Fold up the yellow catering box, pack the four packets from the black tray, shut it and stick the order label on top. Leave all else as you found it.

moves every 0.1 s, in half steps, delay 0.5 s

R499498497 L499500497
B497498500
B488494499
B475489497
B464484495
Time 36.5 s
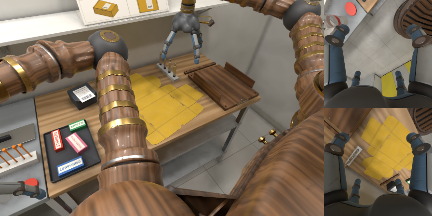C546 R527614465500600500416500445196t500390679i609500679m500609679r391500679e624556427 L408620278500600500584500555195t500610679i610500679m500390679r390500679e467562361

B455479494
B448475494
B444474494
B444474493
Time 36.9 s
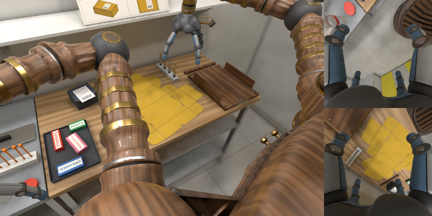C546 R533614461501600499416500446196t500390679i609500679m500609679r391500679e629556424 L413620275501600499584500554195t500610679i610500679m500390679r390500679e472562358

B447475493
B452478494
B459481495
B468485496
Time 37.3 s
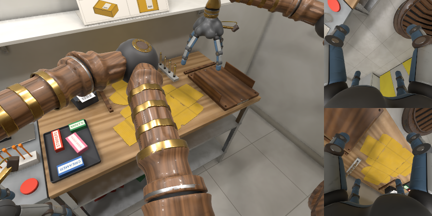C546 R557614449500600500415500447196t500390679i609500679m500609679r391500679e653556410 L433620265500600500585500553195t500610679i610500679m500390679r390500679e494562347

B479490497
B491496499
hold
hold
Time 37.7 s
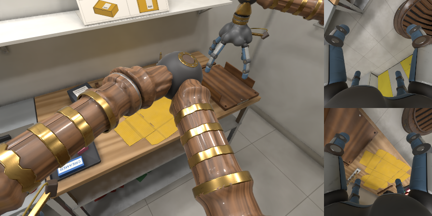C546 R580614437500600500414500449196t500390679i609500679m500609679r391500679e674556396 L454620255500600500586500551195t500610679i610500679m500390679r390500679e516562336

hold
hold
hold
hold
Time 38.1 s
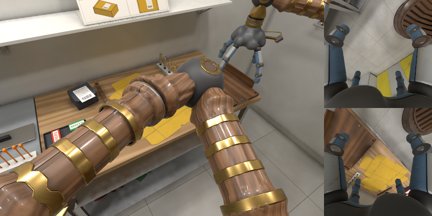C546 R586614434500600500414500449196t500390679i609500679m500609679r391500679e680556392 L458620252500600500586500551195t500610679i610500679m500390679r390500679e521562333

hold
hold
hold
hold
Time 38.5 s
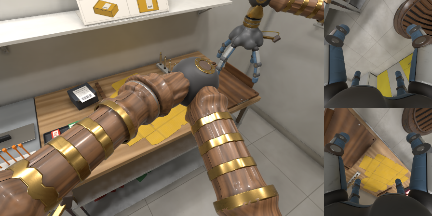C546 R586614434500600500414500449196t500390679i609500679m500609679r391500679e681556392 L458620252500600500586500551195t500610679i610500679m500390679r390500679e521562333

R500488496e493494503 L500490496e503494502
R500472496e493478503 L500474496e503478502
R500456496e493464503 L500460496e503466502
R500452496e492458502 L500454496e503462502
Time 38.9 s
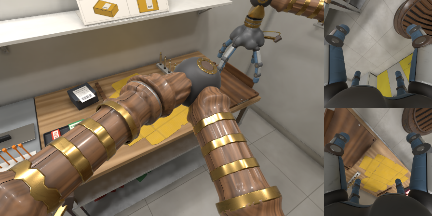C546 R585614434500600500414500449196t500390679i609500679m500609679r391500679e680556392 L458620252500600500586500551195t500610679i610500679m500390679r390500679e521562333

R499456497e492460502 L499458497e503464502
R499468497e493470503 L498470499e503472502
R499484497 L499486497
hold
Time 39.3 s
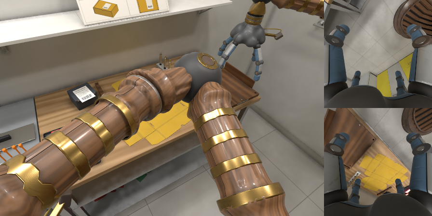C546 R585609434500600500414500449196t500390679i609500679m500609679r391500679e681551392 L458615252500600500586500551195t500610679i610500679m500390679r390500679e521557333

L499500497
hold
hold
R489512503502504504500t500503500i498500500m500498500r502500500 L498512531501512503500t500497500i497500500m500503500r503500500
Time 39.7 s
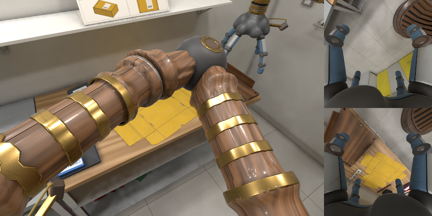C546 R586602434500600500414500449196t500390679i609500679m500609679r391500679e681544392 L458608252500600500586500551195t500610679i610500679m500390679r390500679e521550333

R479526511505506508500t500508500i492500500m500492500r508500500 L495526567499526506500t500492500i491500500m500509500r509500500
R477534519505508508500t500512500i488500500m500488500r512500500 L497532582498532508500t500488500i488500500m500512500r512500500
R479534520505508508500t500510500i489500500m500489500r511500500 L497530582498532508500t500490500i489500500m500511500r511500500e589534516
R476532513507508509500t500508500i489500500m500489500r511500500 L496530581499532509500t500492500i489500500m500511500r511500500
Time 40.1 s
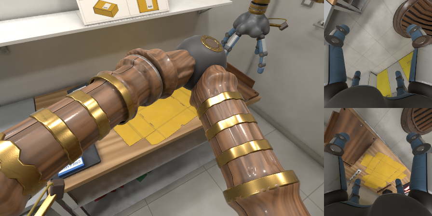C546 R585602434500600500414500449196t500390679i609500679m500609679r391500679e681544392 L458608253500600500586500550195t500610679i610500679m500390679r390500679e521550333

R475528511507508509500t500505500i489500500m500489500r511500500 L496530577499532509500t500495500i489500500m500511500r511500500
R475528511507508509500t500505500i489500500m500489500r511500500e489524507 L496530577500532507500t500495500i489500500m500511500r511500500
R476532513506508510500t500506500i489500500m500489500r511500500e489522507 L495530579500532507500t500494500i489500500m500511500r511500500
R476532516504508509500t500507500i489500500m500489500r511500500 L495530579499532509500t500493500i489500500m500511500r511500500
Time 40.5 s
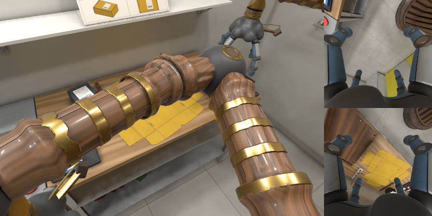C546 R580610439494600503411496454174t500403679i597500679m500597679r403500679e679550394 L457615272494600498596506528174t500597679i596500679m500404679r404500679e538557337

R476530516507508509500t500508500i489500500m500489500r511500500 L495530579499530509500t500492500i488500500m500512500r511500500
R477532514507508509500t500508500i489500500m500489500r511500500 L495530579500530507500t500491500i488500500m500512500r512500500e549530497
R477532514507508509500t500509500i489500500m500489500r511500500e493518503 L495530579500532507500t500491500i488500500m500512500r512500500e544526493
R477530514507508509500t500509500i488500500m500488500r512500500e488526504 L495530579500532507500t500491500i488500500m500512500r512500500e538528490
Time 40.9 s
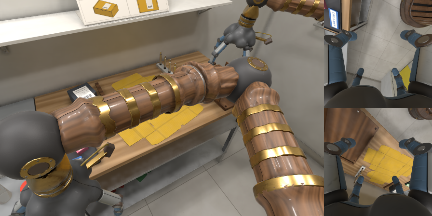C546 R575616442489599507409493459156t500409679i585500679m500585679r415500679e679554395 L456621287489599499599511507156t500591679i585500679m500415679r415500679e554565337

R478526513505508508500t500509500i488500500m500488500r512500500e487532506 L496528572500528507500t500491500i488500500m500512500r512500500e532528493
R484518507t500509500i488500500m500488500r512500500 L498516543501518505500t500491500i488500500m500512500r512500500
Rt500510500i488500500m500488500r512500500 L497504512t500489500i488500500m500512500r512500500
R499496495502500501500t500512500i487500500m500487500r513500500 Lt500488500i488500500m500512500r512500500
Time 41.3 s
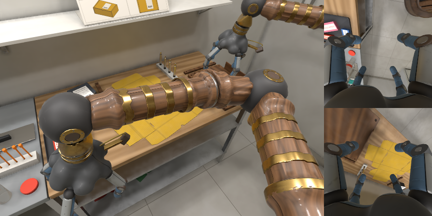C546 R569625447483598512407488465130t500421679i570500679m500570679r430500679e677559395 L455629308482598501597517481128t500579679i569500679m500431679r431500679e565572336

Rt500512500i487500500m500487500r513500500 Lt500488500i487500500m500513500r513500500
Rt500512500i487500500m500487500r513500500 Lt500488500i487500500m500513500r513500500
Rt500513500i487500500m500487500r513500500 Lt500487500i487500500m500513500r513500500
R501498498t500513499i487500499m500487499r513500499 L500498496t500487500i487500500m500513500r513500500
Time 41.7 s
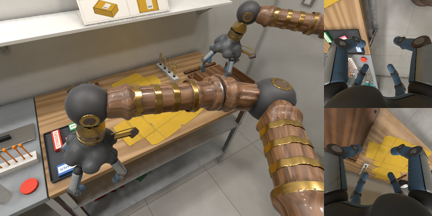C546 R567628449481597514406486468107t500431679i558500679m500558679r442500679e676563396 L454632317480598503593520470106t500569679i557500679m500443679r443500679e569575335

Rt500513499i487500499m500487499r513500499 Lt500487500i487500500m500513500r513500500
R500496496t500513500i487500500m500487500r513500500 L499498495t500487500i487500500m500513500r513500500
Rt500512500i488500500m500488500r512500500 Lt500487499i486500499m500513499r514500499
Rt500511500i488500500m500488500r512500500 Lt500487499i488500499m500512499r512500499
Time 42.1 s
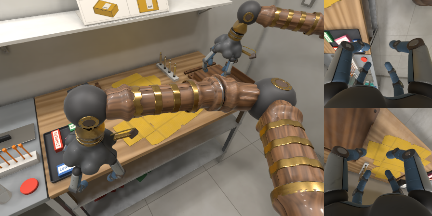C546 R567628448480597514406486468077t500446679i543500679m500543679r457500679e676563396 L454632316480598503593520470075t500553679i542500679m500458679r458500679e569575336

Rt500512500i494500500m500494500r506500500 Lt500487499i493500499m500507499r507500499
Rt500512500i494500500m500494500r506500500 Lt500489500i496500500m500505500r504500500
Rt500512500 Lt500497500i498500499m500502499r502500499
Rt500504497i489500495m500489495r511500495 Lt500496497i489500495m500511495r511500495
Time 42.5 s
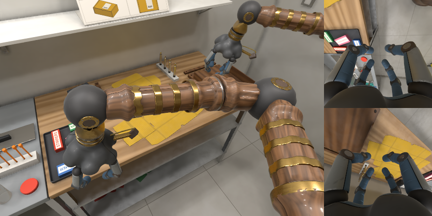C546 R567628448480597514406486468046t500463679i528500679m500528679r472500679e677563396 L454632316480598503593520470044t500536679i527500680m500473680r473500680e569575336

Rt500502500i499500499m500499499r501500499 Lt500497500i499500500m500501500r501500500
R497498498t500502500i501500500m500501500r499500500 Lt500497501
R490500501502500501500
R484504504504502505500e485524505 Lt500499499i498500499m500502499r502500499
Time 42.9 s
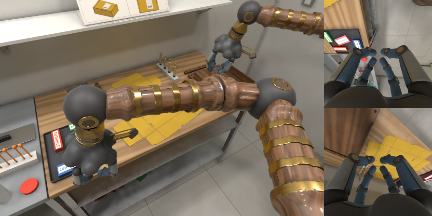C546 R567628448480597514406486468021t500479679i519500679m500519679r481500679e677563396 L454632316480598503593520470023t500524678i519500678m500481678r481500678e569575336

R477506507505502508500e488536504 Lt500498500i501500500m500499500r499500500
R473506510505502508500e480540507
R468508514505502508500e478542506 Lr498500501
R465512516505502510500e474552505
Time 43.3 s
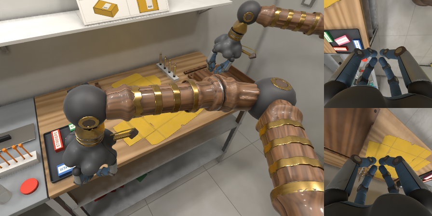C546 R566628449480597515407486468018t500481678i518500678m500518678r482500678e676563396 L454632316480598503593520470018t500521679i517500678m500483678r482500678e569575336

R462516517507504511500e475560503
R461516519509506512500e474564501
R460522520509506512500e471568499
R461522523508506514500e470570496
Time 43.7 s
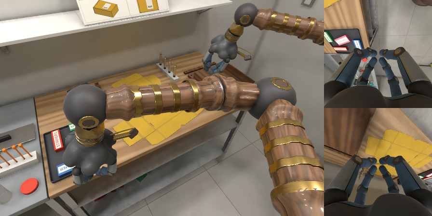C546 R560630452475595518407482468017t500482678i518500678m500518678r482500678e673570397 L454632316480598503593520470017t500519679i518500678m500482678r482500678e569575336

R463528522508508514500e469574493
R466532522509510512500e467578489
R469536521507512511500e467578485
R473540519506512510500e466576482
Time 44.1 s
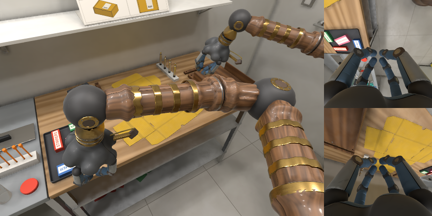C546 R552634457468592523408475471017t500482678i518500679m500518678r482500678e669584397 L454632316480598503593520470017t500519679i518500678m500482678r481500679e569575336

R477542519506512510500e467574480
R481546516507512509500e468570479
R486548515505512508500e470566475
R489546510503512507500e470560475
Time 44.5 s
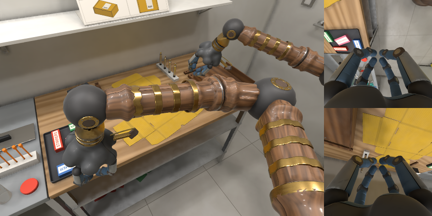C546 R544641463461587530409468476017t500482678i518500679m500518678r482500679e662599395 L454632316480598503593520470017t500519679i518500678m500482678r481500679e569575336

R493546508502512504500e473554475
R496544507502510504500e477548477
R498540503503510502500e478542478
R499536502502508501500e481534482
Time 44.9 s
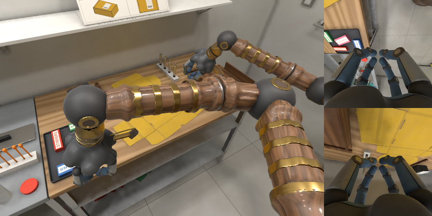C546 R540651468459584535409462483017t500482678i518500679m500518678r482500679e657614390 L454632316480598503593520470017t500519679i518500678m500482678r481500679e569575336

R500530500502506501500e483528485
R501522498502506501500e487522487
R499514497e489512491
R499506497e490504497
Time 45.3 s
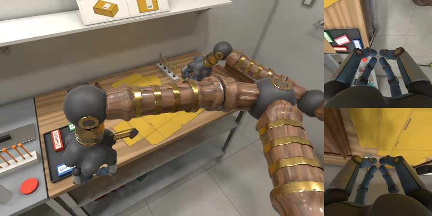C546 R539662470459582539409460489017t500482678i518500679m500518678r482500679e652625385 L454632316480598503593520470017t500519679i518500678m500482678r481500679e569575336

hold
hold
hold
hold
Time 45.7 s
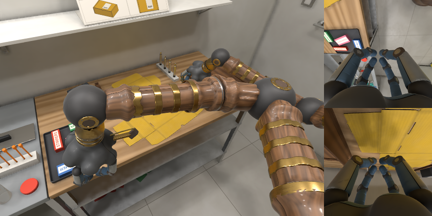C546 R539667470460582541409459493017t500482678i518500679m500518678r482500679e651630382 L454632316480598503593520470017t500519679i518500678m500482678r481500679e569575336

hold
R500496496
hold
R499496497
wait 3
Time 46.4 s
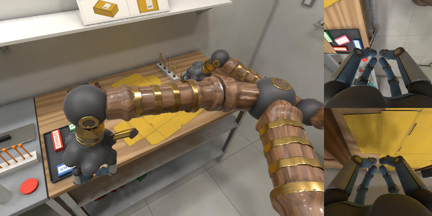C546 R539667470460582541409459493017t500482678i518500679m500518678r482500679e651631382 L454632316480598503593520470017t500519679i518500678m500482678r481500679e569575336

L497498498
L493496500501500503500
L488492504502500504500
L483488509503502507500e493516500
L476484513505502508500e486526501
L471482518505502508500e483528501
L467478520506502510500e483522501
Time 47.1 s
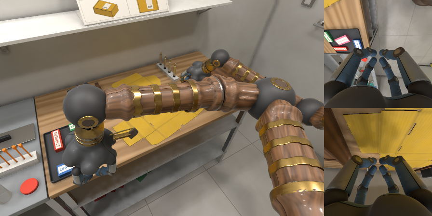C546 R539667470460582541409459493017t500482678i518500679m500518678r482500679e651631382 L453631316479598504593522470017t500519679i518500678m500482678r481500679e569575336

L463476522506504513500e481528500
L461472526506504513500e477530500
L458466531508506514500e477532500
L457466537507508516500e473540498
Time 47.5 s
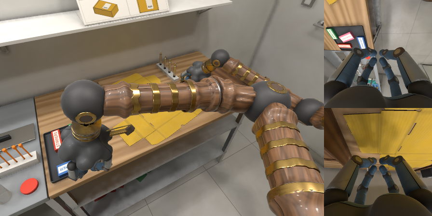C546 R539667470460582541409459493017t500482678i518500679m500518678r482500679e651630382 L448628320474596506592526470017t500519679i518500678m500482678r481500679e567579336

L458464540509508517500e470546496
L459464545509510517500e473546495
L461462549508512519500e469546493
L465462554506514517500e466552491
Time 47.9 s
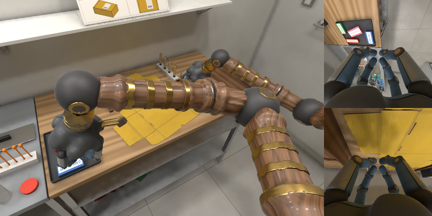C546 R539667470460582541409459493017t500482678i518500679m500518678r482500679e651631382 L440622326465593511588536468017t500519679i518500678m500482678r481500679e562585336

L470466559506516517500e467554489
L474470563506518517500e466554487
L481476568504520516500e464558483
L487484572502524515500e463560480
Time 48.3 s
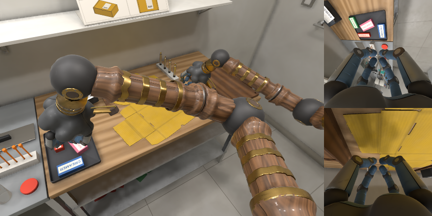C546 R539667470460582541409459493017t500482678i518500679m500518678r482500679e651631382 L429613339454587519579550463017t500519679i518500678m500482678r481500679e556594335

L495492574501526514500e462562477
L504502579500526512500e462562475
L513516580498528508500e462564470
L521530582496530507500e459564466
